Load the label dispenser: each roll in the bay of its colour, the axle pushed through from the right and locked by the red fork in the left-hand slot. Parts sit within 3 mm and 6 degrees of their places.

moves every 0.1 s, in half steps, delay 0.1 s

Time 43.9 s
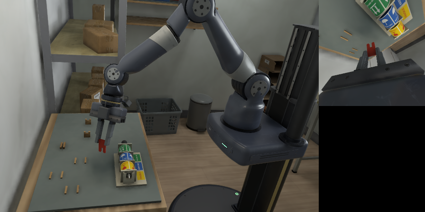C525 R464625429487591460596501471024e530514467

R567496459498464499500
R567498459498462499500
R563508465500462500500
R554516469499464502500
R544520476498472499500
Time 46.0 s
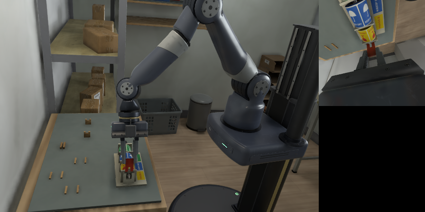C525 R487632415508591459598501522024e533513458

R500524503
R502520501
R502514501
R500508500
R500504500
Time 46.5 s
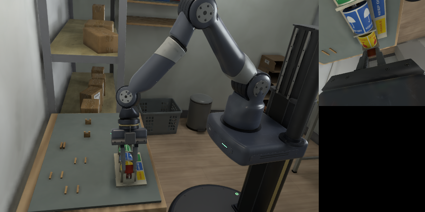C525 R487638415508591459598501522024e530517457

hold
hold
R502502501498500499515
hold
hold
hold
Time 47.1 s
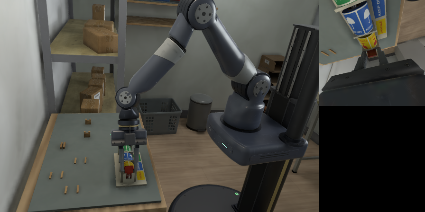C525 R487639415509591458598501521037e530517457

R499492504
R498480509
R498460516
R497440523
R495426529500500500522
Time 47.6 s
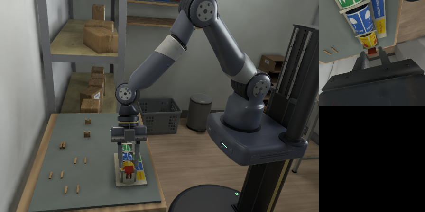C525 R486634416509591459598501522039e531515459

R496420528
R497426523
R498446516
R499464512
R501480506
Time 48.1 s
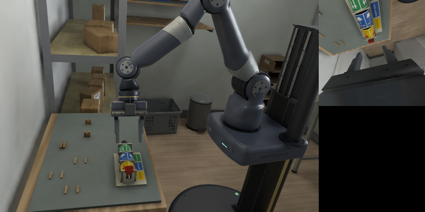C525 R485616423508591459598501522061e541505465

R502492501
R500496500
hold
hold
R502500501
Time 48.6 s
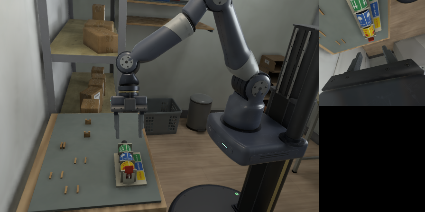C525 R485613423509591459598501522061e542504466

hold
hold
R502500501
hold
hold
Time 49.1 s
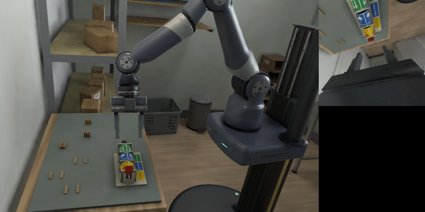C525 R485613423509591459598501522061e542504466

hold
hold
hold
hold
hold
